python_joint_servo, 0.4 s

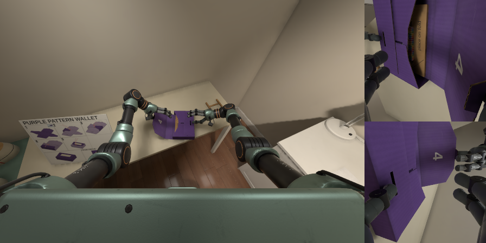R joints 36 4 35 72 -85 -109, 574 -64 104, 2 93 -37, 1 37 93, 75, tips 0 -46 145, 12 46 147, -12 46 147. L joints 32 3 61 40 -94 -91, 578 123 106, -1 -60 -80, 3 80 -60, 97, tips 0 58 146, 12 -56 147, -12 -56 147. Torso joints 797. Base. Head 0 57. Camera 121 1 766, 55 0 -84, 0 -100 0
right.servo_j([0.625, 0.075, 0.603, 1.264, -1.481, -1.904])
right.gripper.move(0.075)
right.move_thumb(0.000, -0.046, 0.145)
right.move_index(0.012, 0.046, 0.147)
right.move_middle(-0.012, 0.046, 0.147)
left.servo_j([0.556, 0.052, 1.056, 0.690, -1.632, -1.593])
left.gripper.move(0.097)
left.move_thumb(0.000, 0.058, 0.146)
left.move_index(0.012, -0.056, 0.147)
left.move_middle(-0.012, -0.056, 0.147)
torso.move(0.797)
base.move(0.000, 0.000, 0.000)
head.move(-0.001, 0.993)

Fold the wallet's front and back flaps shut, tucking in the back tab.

right.servo_j([0.638, 0.077, 0.557, 1.265, -1.472, -1.935])
right.gripper.move(0.096)
right.move_thumb(0.000, -0.067, 0.142)
right.move_index(0.012, 0.045, 0.147)
right.move_middle(-0.012, 0.045, 0.147)
left.servo_j([0.565, 0.020, 1.009, 0.735, -1.598, -1.599])
left.gripper.move(0.096)
left.move_thumb(0.000, 0.057, 0.145)
